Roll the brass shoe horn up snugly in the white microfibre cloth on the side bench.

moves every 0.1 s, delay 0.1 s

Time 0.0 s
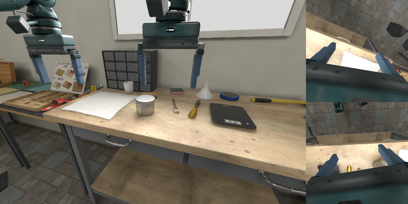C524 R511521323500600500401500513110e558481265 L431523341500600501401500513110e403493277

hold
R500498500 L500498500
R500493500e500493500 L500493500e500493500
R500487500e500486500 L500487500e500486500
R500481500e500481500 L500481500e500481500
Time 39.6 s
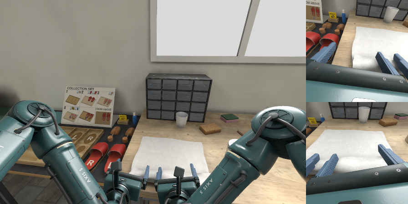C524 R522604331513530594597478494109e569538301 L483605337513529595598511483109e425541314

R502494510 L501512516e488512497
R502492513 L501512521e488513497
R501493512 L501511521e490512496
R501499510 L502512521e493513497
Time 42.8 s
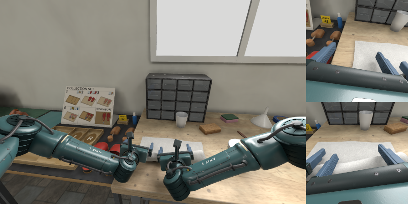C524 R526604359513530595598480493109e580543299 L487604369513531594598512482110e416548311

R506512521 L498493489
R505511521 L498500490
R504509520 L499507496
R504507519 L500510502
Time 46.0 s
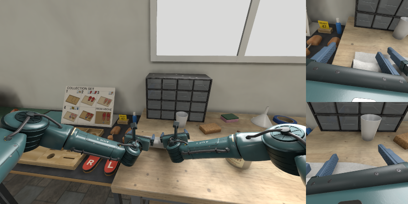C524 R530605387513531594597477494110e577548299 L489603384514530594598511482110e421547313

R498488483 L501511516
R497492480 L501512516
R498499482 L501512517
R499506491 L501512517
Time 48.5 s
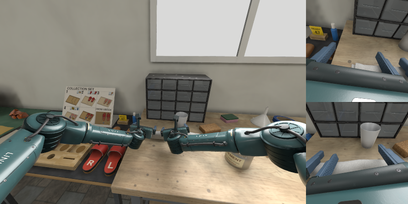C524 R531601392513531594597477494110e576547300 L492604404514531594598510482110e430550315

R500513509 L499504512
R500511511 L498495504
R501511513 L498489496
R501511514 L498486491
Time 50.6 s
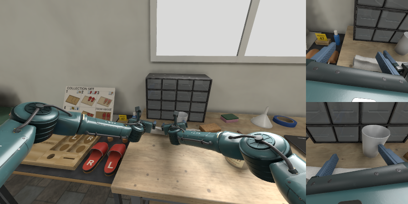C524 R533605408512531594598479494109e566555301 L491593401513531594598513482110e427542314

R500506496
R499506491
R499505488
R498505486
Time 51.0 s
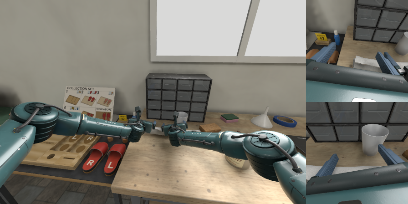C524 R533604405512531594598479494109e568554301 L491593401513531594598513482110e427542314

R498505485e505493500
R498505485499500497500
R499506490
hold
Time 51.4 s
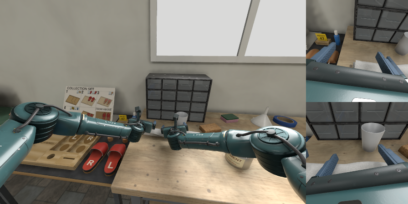C524 R532603399513530594597479493110e572550300 L491593401513531594598513482110e427542314

hold
hold
R500506499 L500500499
R500503499 L498500496
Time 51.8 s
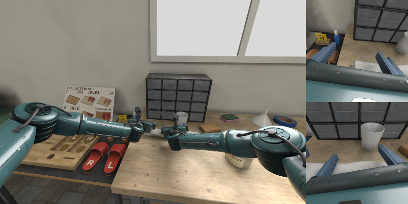C524 R532603399513530594598479493110e572550300 L491593401513531594598513482110e427542314

R501501499 L495499491
R501499499 L493497487
R501495500 L491495481
R501492499 L489494476
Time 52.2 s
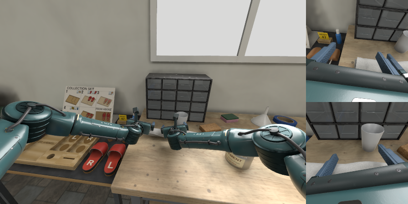C524 R532602398513531594597478494110e572549300 L489592396513531594598513482110e424540313

R500489494 L487494473
R500487486 L487494472
R504484474 L486493471
R511482463 L486493470
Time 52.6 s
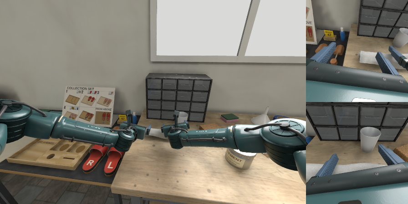C524 R532596392513531594597476494110e578543299 L482589383513531594598513482110e412537308

R520482456 L486492469
R527486454 L486492470e481493488
R532489452499501500500 L486494471e483494488
R532489451 L487494472e478502486
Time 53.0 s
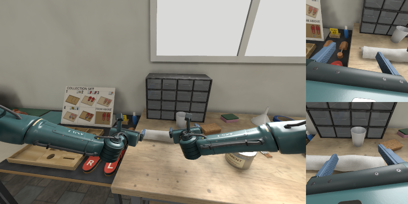C524 R541590375513531594597477494110e590536294 L477586371513531594598513482110e405536304

R532489451 L487494472e478509485
R531488452 L487494474
R530489454500500500500e541500465 L489495478
R528490457e538505464 L492496484
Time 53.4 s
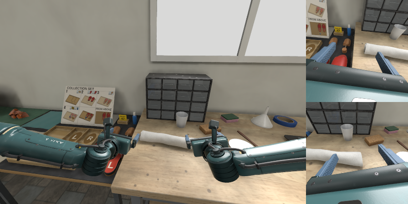C524 R556583351513531594597477494110e613531278 L471583358513531594598513482110e395537296

R522493467e528504470 L495498489
R514495480e518505479 L497498493
R506499491e509506490 L498500497
R502500497
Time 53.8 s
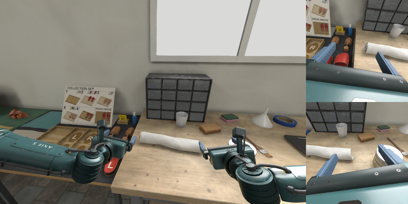C524 R563581341513531594597477494110e621532269 L469582355513531594598514482110e393537295

hold
hold
hold
hold
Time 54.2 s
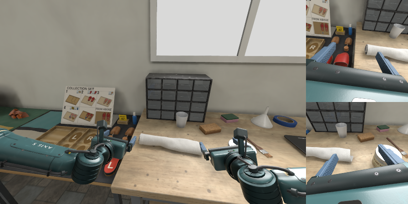C524 R563581341513531594597476494110e622533268 L469583355513531594598513483110e393537295

L500499500
L500498499
hold
hold
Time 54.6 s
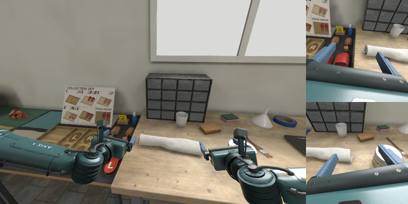C524 R563581341513531594597476494110e622533268 L469582354513531594598514482110e393537294

hold
hold
hold
hold
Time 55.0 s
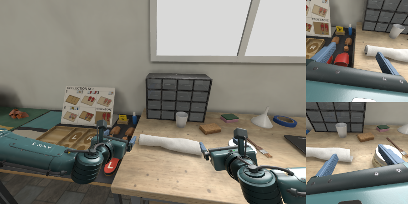C524 R563581341513531594597476494110e622533268 L469582354513531594598513483110e393537294

hold
hold
hold
hold
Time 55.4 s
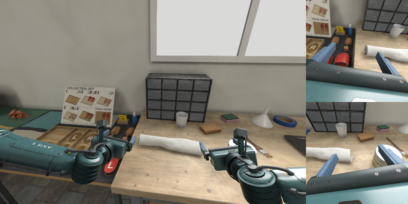C524 R563581341513531594597476494110e622533268 L469582354513531594598513483110e393537294

done
